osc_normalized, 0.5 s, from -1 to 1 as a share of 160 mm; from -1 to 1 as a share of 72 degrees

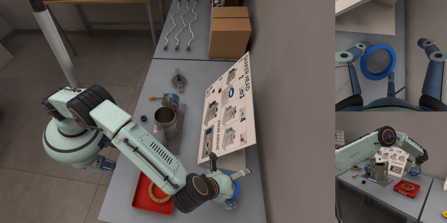R 664 -278 67, 60 29 -75, 72 -61 34, 112, tips 0 -59 147, 62 36 147, -53 31 147. Camera 506 -439 731, -11 58 -81, 99 6 -9

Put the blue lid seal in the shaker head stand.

[-0.032, -0.002, 0.032, 0.000, 0.000, 0.007, -0.54, 0.000, 0.000, 0.000, 0.000, 0.000, 0.000, 0.000, 0.000, 0.000]
